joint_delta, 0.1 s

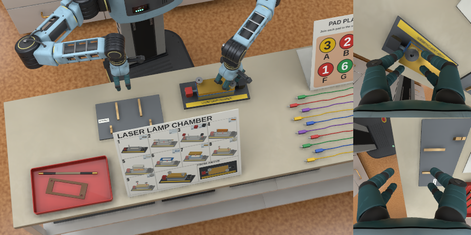R joints 100 62 -78 130 -73 103 -98, 350 -200 937, 0 0 -100, 98 -21 0, 70, tips 19 -43 131, 19 43 131, -19 43 131, -19 -43 131. L joints 95 43 -86 97 -85 97 -12, 488 171 891, -1 0 -100, 40 -92 0, 33, tips 18 25 131, 19 -25 131, -19 -25 131, -19 25 131. Torso joints 563. Base. Camera 1239 -310 2625, -36 13 -92, 36 93 -1

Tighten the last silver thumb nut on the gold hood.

R502499501499503502500500t500500500i500500500m500500500r500499500 L518478478474511486881501t500500500i500500500m500500500r500499500 T498 B500500500
